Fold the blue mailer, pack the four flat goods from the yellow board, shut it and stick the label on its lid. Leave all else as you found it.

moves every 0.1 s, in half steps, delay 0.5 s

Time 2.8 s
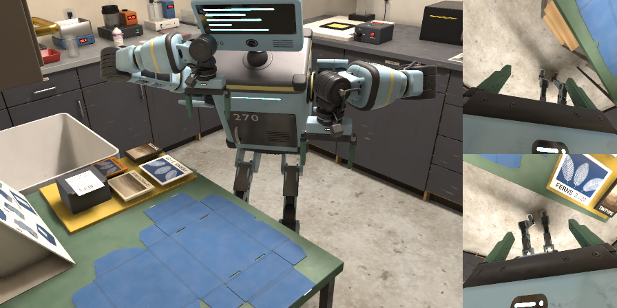C529 R483631547500600500403501525110e410592570 L561644486500600500403500525110e630602520

hold
R500494500e502520484 L500494500e499516492
R500478502e507542461 L500478500e496532484
R502462500e515546451 L500462500e491532481
R502454500498500500500e524536454 L500452500498500500500e485526482
R500454500e525520464 L502452500e482518484
R500460500e516494484 L502460500e481510491
R500476498502500502500e504482499 L500478500502500500500e485502494
L500496500
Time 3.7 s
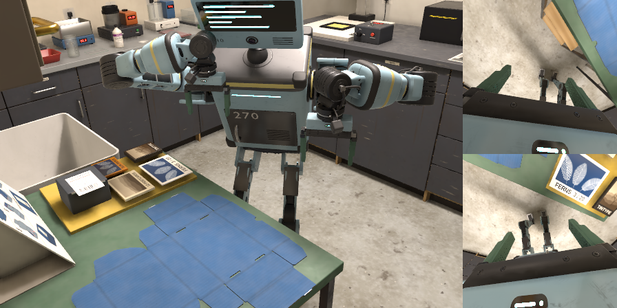C529 R483626548501600499403501525110e412599564 L561639486500600499403500525110e629607517

R500502500502500500500 L500504500502500498500
hold
L498498500500500500500
hold
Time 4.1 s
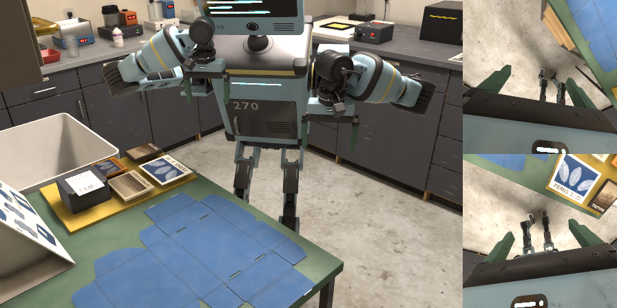C529 R483618547501600499403501525110e415600559 L562630486500600499403500525110e626609515

L500498500
R500502502
R503506506504500497500
R505510509509502495500 L500500500
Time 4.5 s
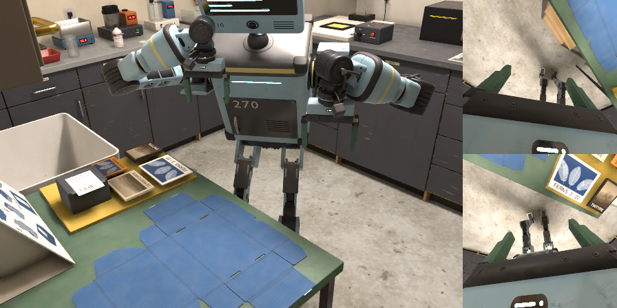C529 R483618547500600500403500525110e415599559 L561631486501600500403501525110e625609515

R508514513513502494500e494508503
R513518518517502492500e491508505
R516522526523502489500e493510505
R518524530528504486500e491516505
R521524533532508485500e487518508
R524522539536510483500e489522508
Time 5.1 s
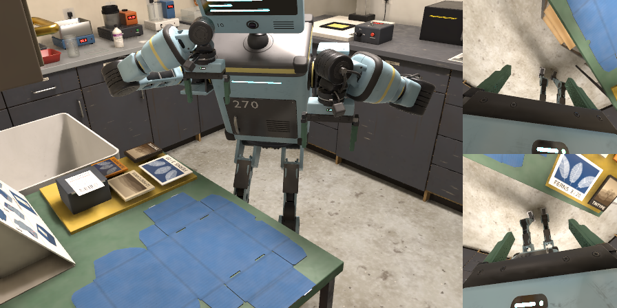C529 R483619549502600503403501526110e415600559 L562631486500600500403500525110e625609515

R526520543540512482500e485522510
R530516544546516480500e484524512
R534504544548520479500e486524512
R540496541554524478500e482526515
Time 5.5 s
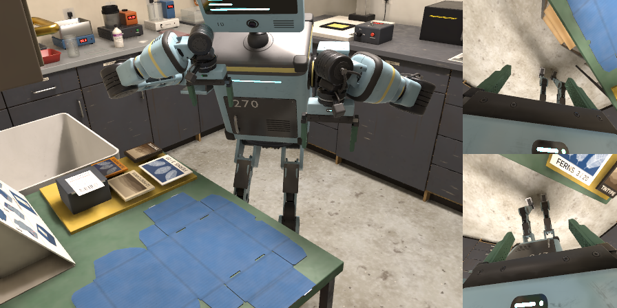C529 R487624554510598519404504528110e413603561 L562631486500600500403500525110e625609515

R547488534558532478500e486524514
R551474521558538480500e482524517
R554460509556542484500e486518514
R556450494555546490500e489508512
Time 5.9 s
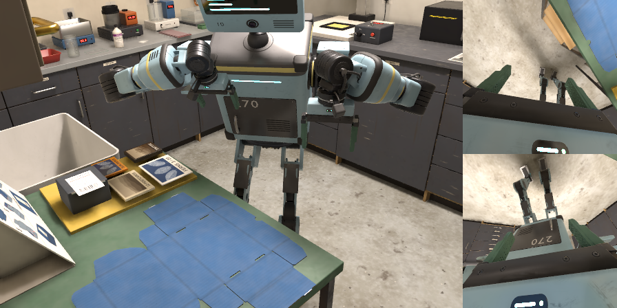C529 R492628563525585546408507539110e410607563 L562631486500600500403500525110e625609515

R558442482558550494500e493502509
R556436470558550496500e495498507
R553432458558550498500e495492507
R549430447563548499500
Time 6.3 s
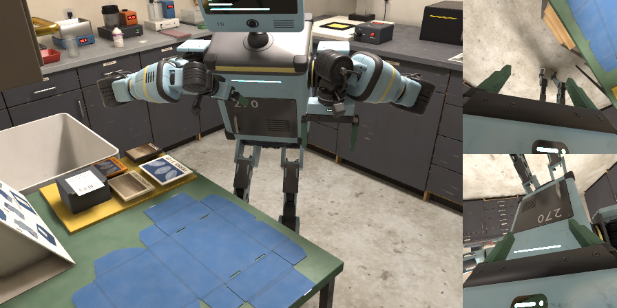C529 R502625570550555567420499560110e407613566 L562631486500600500403500525110e625609515

R544430437567548501500
R537434428571548500500
R529440421574548498500
R521448416576546496500
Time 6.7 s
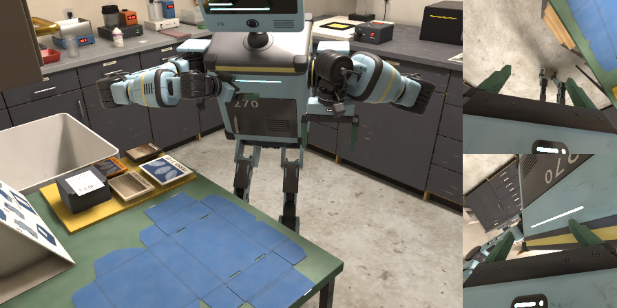C529 R515613567576524561445471579110e405613567 L562631486500600500403501525110e625609515

R512458412580544493500
R503468407582544493500
R493480404583544490500
R485492405583542488500
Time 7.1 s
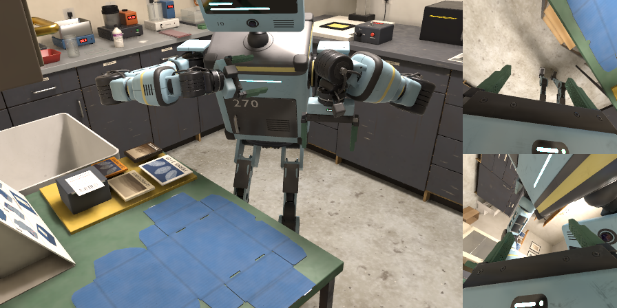C529 R524598554593500536473433569110e405611568 L562631486500600500403500525110e625609515

R477506408583542486500
R470518413583544486500
R463530420581544485500
R456538429578544483500e497492505
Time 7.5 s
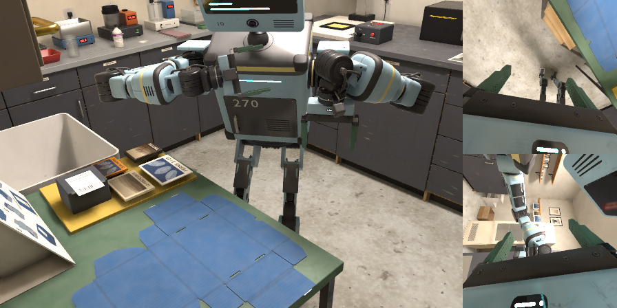C529 R527589534599486499486404524110e404608569 L562631486500600500403500525110e625609515

R449548438576546481500e495486507
R444554449572548482500e501482504
R442560462568548482500e499488504
R442562474565546485500e500486502
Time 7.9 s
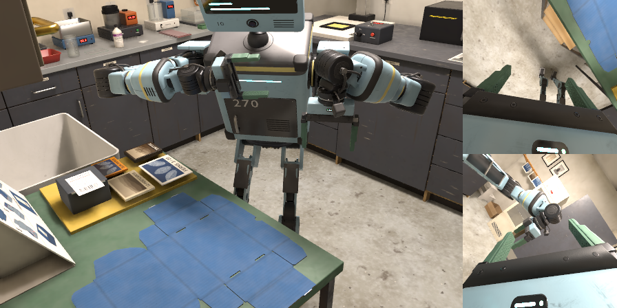C529 R523590514591491460476408467110e404605570 L562631486500600500403500525110e625609515

R439564482561548486500e498488502
R438564492557548488500e498490502
R438560505553548489500e501488504 Le500498500
R439560514549548491500e502488502
